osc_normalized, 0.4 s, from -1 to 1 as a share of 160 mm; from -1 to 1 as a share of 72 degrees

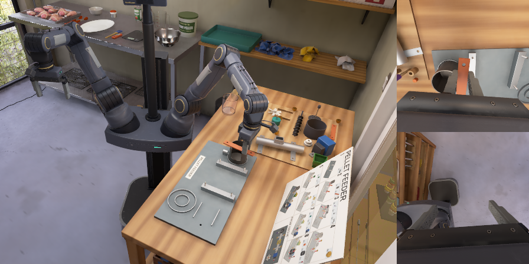R 298 -341 249, 0 0 -100, 0 -100 0, 110. L 401 473 124, -1 0 -100, 88 -48 0, 22. Base. Camera 1300 294 910, -78 -2 -62, -6 100 5

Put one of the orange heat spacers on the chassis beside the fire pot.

[0.000, 0.000, 0.000, 0.000, 0.000, 0.000, -1.00, 0.113, -0.090, -0.284, -0.001, -0.001, 0.066, 0.99, 0.000, 0.000, 0.000]
